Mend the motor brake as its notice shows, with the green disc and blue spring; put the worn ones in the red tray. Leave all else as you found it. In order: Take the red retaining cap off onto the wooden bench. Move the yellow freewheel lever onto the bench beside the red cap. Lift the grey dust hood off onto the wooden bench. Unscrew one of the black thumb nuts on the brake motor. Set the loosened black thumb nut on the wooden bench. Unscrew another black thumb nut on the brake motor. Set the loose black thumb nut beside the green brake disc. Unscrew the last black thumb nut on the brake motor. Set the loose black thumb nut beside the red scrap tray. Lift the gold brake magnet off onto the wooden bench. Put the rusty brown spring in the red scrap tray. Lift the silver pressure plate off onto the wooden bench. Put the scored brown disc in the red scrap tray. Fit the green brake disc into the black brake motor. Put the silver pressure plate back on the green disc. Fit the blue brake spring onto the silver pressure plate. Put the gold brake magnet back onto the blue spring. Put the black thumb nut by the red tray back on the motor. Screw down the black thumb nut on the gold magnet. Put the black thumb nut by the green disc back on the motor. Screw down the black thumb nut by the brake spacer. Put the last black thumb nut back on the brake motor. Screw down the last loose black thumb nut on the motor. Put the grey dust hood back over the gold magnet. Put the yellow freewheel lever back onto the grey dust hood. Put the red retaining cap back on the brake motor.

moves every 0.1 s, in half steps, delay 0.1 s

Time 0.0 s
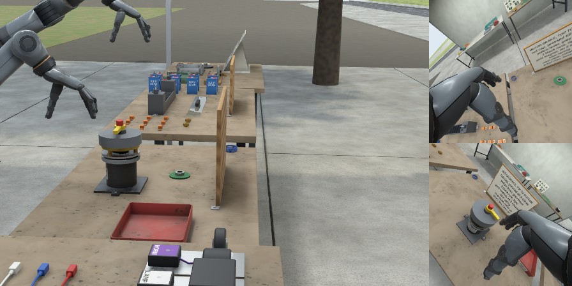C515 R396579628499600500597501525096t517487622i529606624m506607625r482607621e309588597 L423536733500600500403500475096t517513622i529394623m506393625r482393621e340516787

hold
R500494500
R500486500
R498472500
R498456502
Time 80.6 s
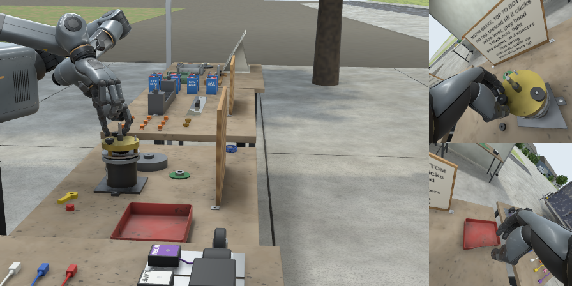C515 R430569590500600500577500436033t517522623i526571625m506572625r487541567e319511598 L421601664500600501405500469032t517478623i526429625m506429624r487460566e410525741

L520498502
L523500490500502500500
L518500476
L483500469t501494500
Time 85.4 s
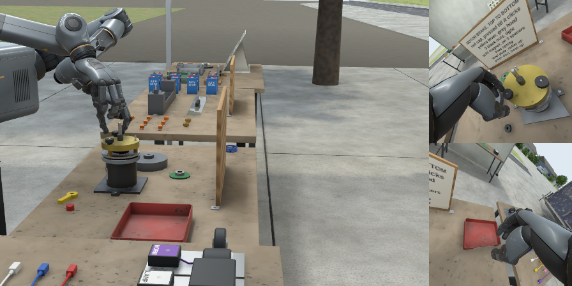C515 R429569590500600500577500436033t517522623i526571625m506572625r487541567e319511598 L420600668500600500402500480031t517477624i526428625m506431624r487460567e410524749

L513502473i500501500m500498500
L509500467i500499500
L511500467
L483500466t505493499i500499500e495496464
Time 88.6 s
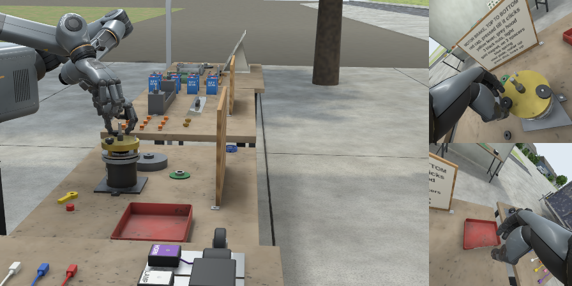C515 R430569590500600500577500436033t517522623i526571625m506572625r487541567e319510598 L424600666499600500402499480034t513481624i526430624m506429624r487460567e410525748

L483500467t503493499
L451500475t502493499
L456500504t500498499
L479498534m500501500e499490526
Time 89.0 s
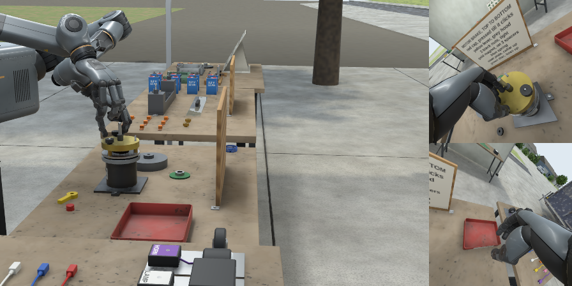C515 R430569590500600500577500436033t517522623i526571625m506572625r487541567e319510598 L419600659500600500402500480033t518476623i526429624m506424625r487460566e410525741

L485500550t499502500m500508499e498488540
L484500546m500508499
L505502514i499507499
L530502479i499508499m500500499
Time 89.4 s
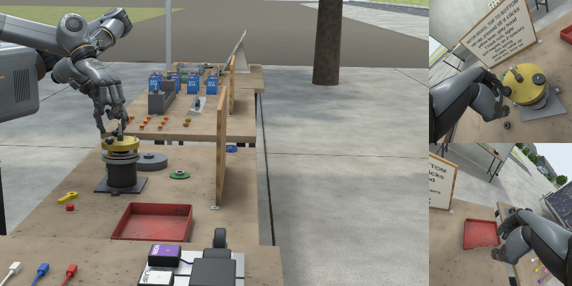C515 R430569591500600500577500436033t517522623i526571625m506572625r487541567e319511598 L417600668500600500402500480034t517477623i526424625m506430625r487460567e410524748

L526502475i499506499m500499500
Li500502500
L502500500i500499500
Lt500498500i500501500m500502500
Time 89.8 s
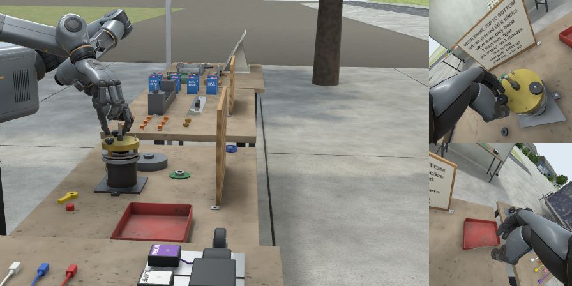C515 R430569590500600500577500436033t517522623i526571625m506572625r487541567e319511598 L421600664500600500402500480031t517478623i526431624m506429624r487460567e410525746

Lt500496500i500503500m500505500
L500500500t500496500
Lt500496500i500503500m500505500
Lt500496500i500503500m500505500
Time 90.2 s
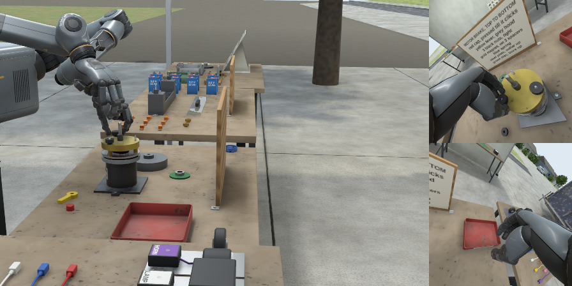C515 R430569590500600500577500436033t517522623i526571625m506572625r487541567e319511598 L421600664500600500402500480024t517474623i525433624m506434624r487460567e410525746

Li500503500m500505500
Lt500497500i500503500m500505500
Lt500502500i500499500m500505500
Lt500496499i500501500m500502499
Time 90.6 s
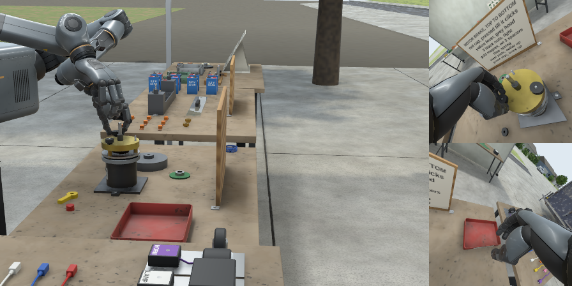C515 R430569590500600500577500436033t517522623i526571625m506572625r487541567e319511598 L421600664500600500402500480019t517473624i525435624m506439625r487460567e410525746

Lt501487497i500505499m500504498r500500498
Lt501484496i499507498m500505497r500500497
Lt501488497i500505499m500505498
L500500500500498500500t501487496i500506498m500506497r500500497
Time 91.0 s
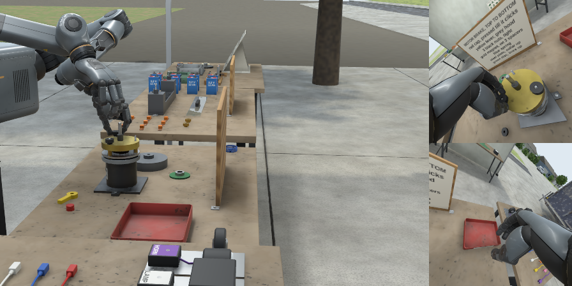C515 R430569590500600500577500436033t517522623i526571625m506572625r487541567e319511598 L421600664500600500402500480016t517471623i525436624m506439624r487460564e410525746

L500498500500486500500r500500497
L500498500500474500500t501487496
L500498500500468500500t501486496i499507498r500500497
L500498500500464500500m500506497
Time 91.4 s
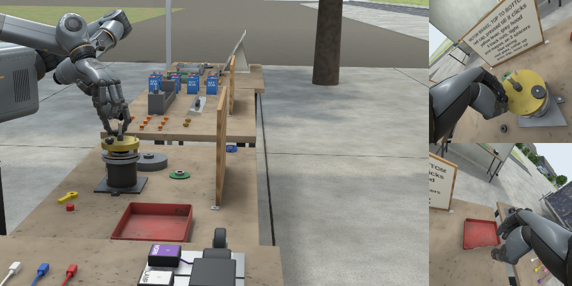C515 R430569590500600500577500436033t517522623i526571625m506572625r487541567e319511598 L421600664500600500406500467016t517470623i525436624m506439624r487460561e410525744

L500496500500464500500r500499497e493496469
L500496500500466500500t501485496m500507497
L500494500500480500500r500499498
L500494500r500499498
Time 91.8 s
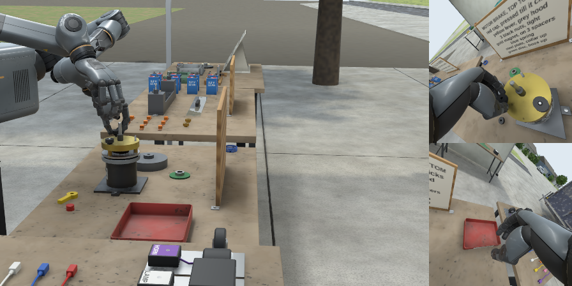C515 R430569590500600500577500436033t517522623i526571625m506572625r487541567e319511598 L421599664500600500417500444016t517470623i525436624m506439624r487459558e409525738

Li499508498r500499499
L500500502500500500500r500499499
hold
hold
L500494502t502484495
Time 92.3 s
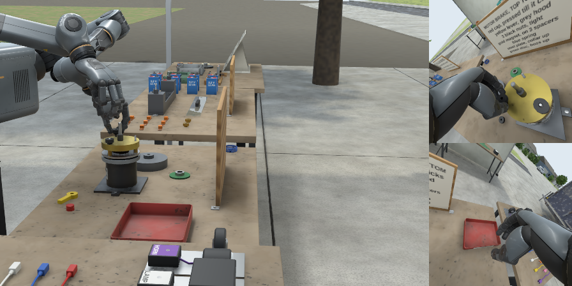C515 R430569590500600500577500436033t517522623i526571625m506572625r487541567e319511598 L421599664500600500418500443016t517470623i525436624m506439624r486458556e409525737

L500488502
L500478502
L502470504
L517474512500506500500
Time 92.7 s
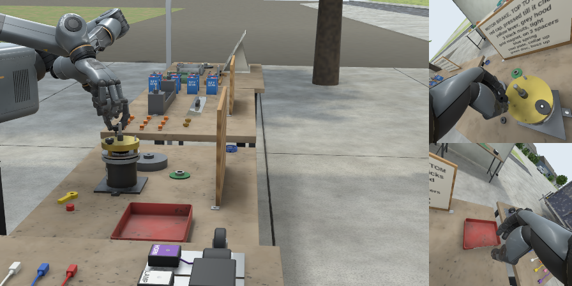C515 R430569590500600500577500436033t517522623i526571625m506572625r487541567e319511598 L421595665500600500418500443016t517470623i525436624m506439624r486457556e409524738

L538490520500514500500t502483495i499509497m500508497
L559520532500522500500
L574546543500528500500
L581558546500530500500e510522565
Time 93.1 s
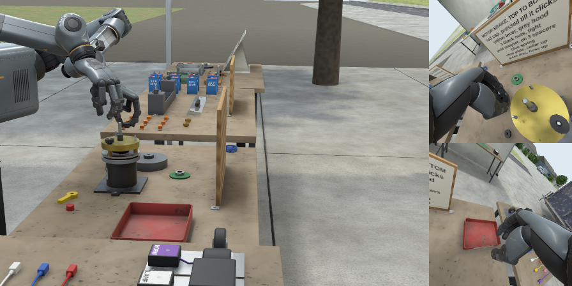C515 R429569590500600500577500436033t517522623i526571625m506572625r487541567e319511598 L431596670500600500411500454016t517470623i525436624m506439624r486457556e410524746

L581558546500532500500
L579556547500532498500
L579556547500530498500
L581558546500530498500
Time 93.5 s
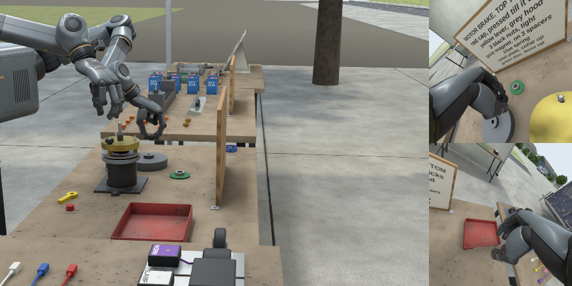C515 R430569590500600500577500436033t517522623i526571625m506572625r487541567e319511598 L449609680500600500403500477016t517470623i525436624m506439624r486457556e412530759

L581558546498530498500
L581558546498532500500e498526538
L579556545500530500500
L568554538500526498500
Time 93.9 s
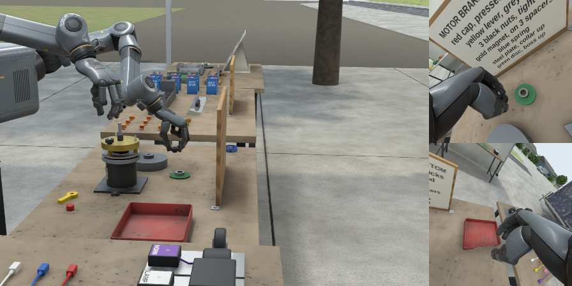C515 R430569590500600500577500436033t517522623i526571625m506572625r487541567e319511598 L467621690499600500400499500016t517470623i525436624m506439624r486457556e412537769

L553556531498520498500
L532546519498512498500
L511532507
L500516500
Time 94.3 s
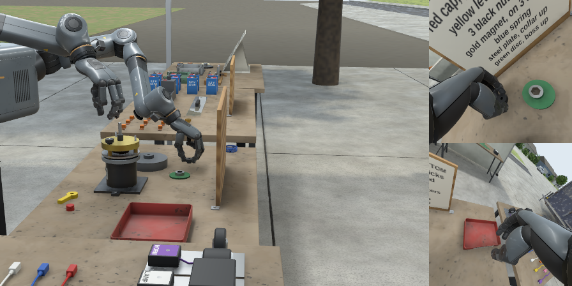C515 R430569590500600500577500436033t517522623i526571625m506572625r487541567e319511598 L476632696500600500401500513016t517470623i525436624m506439624r486457556e413543772

L500504498
hold
hold
L500510500
L498520498
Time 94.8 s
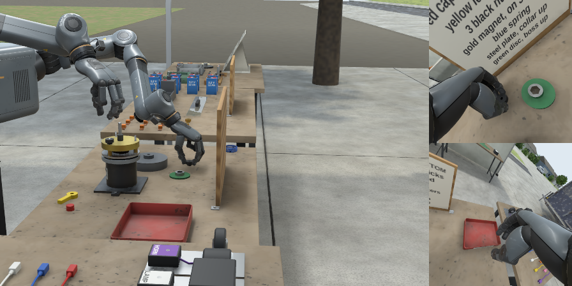C515 R430569590500600500577500436033t517522623i526571625m506572625r487541567e319511598 L476633696500600500401500513016t517470623i525436624m506439624r486457556e413545772

L498522498
L500518500e503504492
hold
L500504502
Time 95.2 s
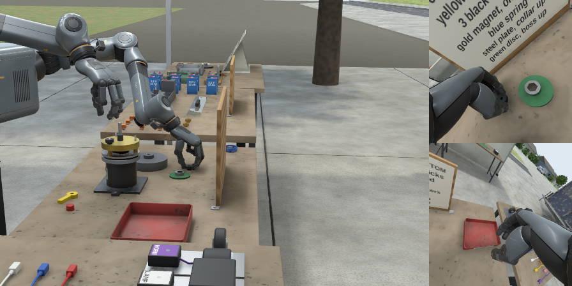C515 R430569590500600500577500436033t517522623i526571625m506572625r487541567e319511598 L476638695500600500401500513016t517470623i525436624m506440624r486457556e414546770

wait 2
L500502500t501491498i500504499m500504499
L500500500t500499500i500500501m500501500
L500498500t500501500i500499500m500499500
Lt500501500i500499500m500498500
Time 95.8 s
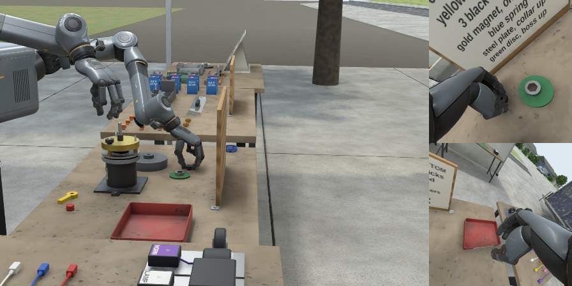C515 R429569590500600500577500436033t517522623i526571625m506572625r487541567e319511598 L476637695501600500401501513017t517471623i525435624m506439625r486457556e414546770

L500498500t500502499i500498499m500498499
Lt500502500i500497500m500497500
L500494500t500507500i501492500m500489500r500501504
L500494500t500506500i501494500m500491500r500502506
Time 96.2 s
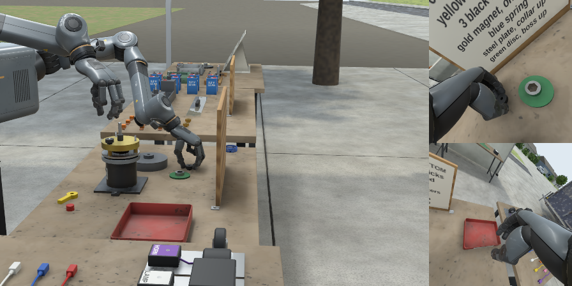C515 R430569590500600500577500436033t517522623i526571625m506572625r487541567e319511598 L476637695500600500401500513022t517473623i525433624m506436624r486457556e414546770

L500496500t500504500i500497500r500502508
hold
Lr500500504
hold
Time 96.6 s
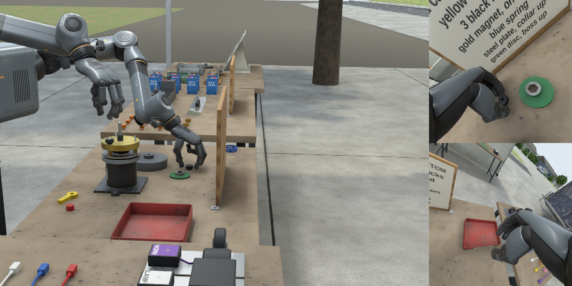C515 R430569590500600500577500436033t517522623i526571625m506572625r487541567e319511598 L476636695500600500401500513034t517479623i526428624m506428624r487460564e414546771

R500500502 L500498500i500499500r500500502
R497502512 L498488500
R495506527 L498472500t500504500i500496500m500497500
R489510553500504500500 L500450502t500507500i501493500m500493500
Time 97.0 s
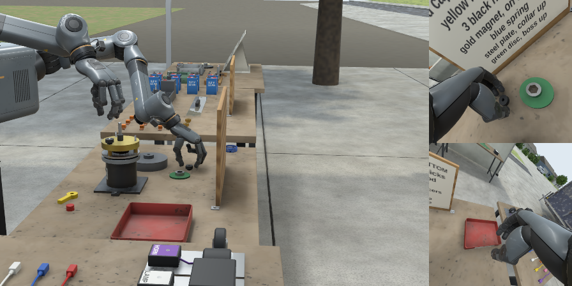C515 R429570592500600500577500436033t517522623i526571625m506572625r487541567e319511598 L476635695500600500401500513035t517479623i526427624m506427624r487460567e413545771

R485516576500506500500 L500432500
R483520592500506500500e508484517 L500426500e489460509
R482524600502506500500e512480523 L500430500
R482524602502506500500 L500448500502500502500
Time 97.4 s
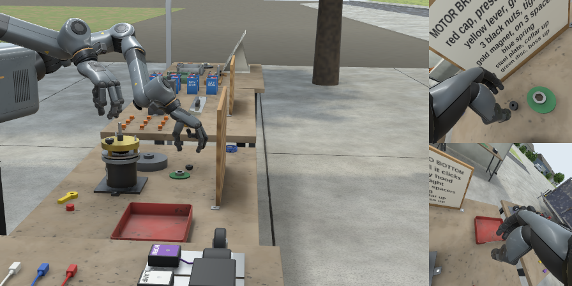C515 R426573609500600500574500433033t517522623i526571625m506572625r487541567e320508600 L476620695501600500401501513048t517485623i527421624m506421624r487460567e411538774

R482524602500506500500 L500470500
R482524602500506500500 L500486500
R483524600500506500500e534482537 L500496500
R484528586502506500500e534484539
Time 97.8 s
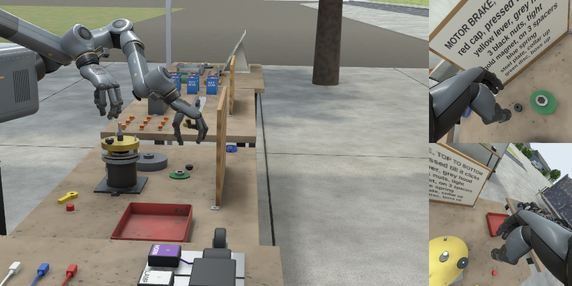C515 R422579632501600500571499430033t517522623i526571625m506572625r487541567e325505606 L476614695500600500401500513048t517485623i527421624m506421624r487460567e410535774

R486532566502504502500
R493532537500502502500
R497528512
R498516502
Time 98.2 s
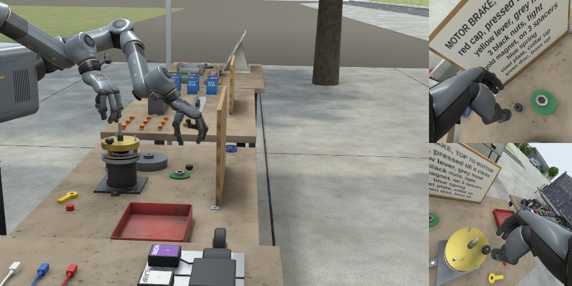C515 R420586644500600500569500428033t517522623i526571625m506572625r487541567e332503613 L476614695500600500401500513048t517485623i527421624m506421624r487460567e410535774

R500504500
hold
hold
R500510498
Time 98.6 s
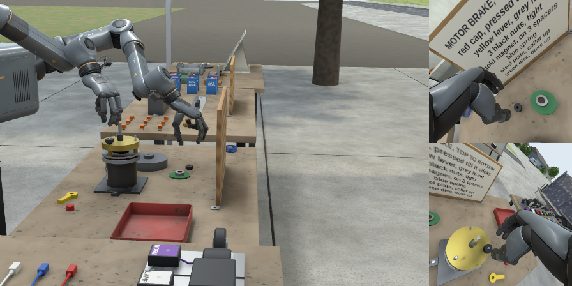C515 R420587644500600500569500428033t517522623i526571625m506572625r487541567e332503613 L476614695500600500401500513048t517485623i527421624m506421624r487460567e410535774

R500522498
R500536500502502500500
R500548500
R500548500500500500500e518512502
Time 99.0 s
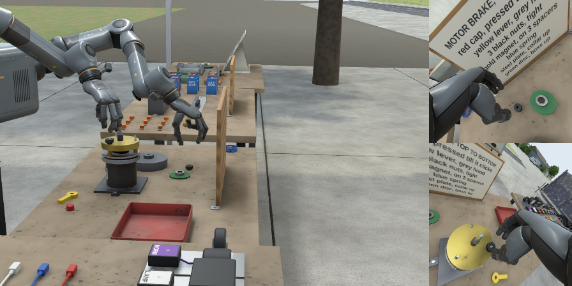C515 R420593644500600501568500427033t517522623i526571625m506572625r487541567e334505612 L476614695500600501401500513048t517485623i527421624m506421624r487460567e410535774

R500540500
R500528500
R498518498
hold
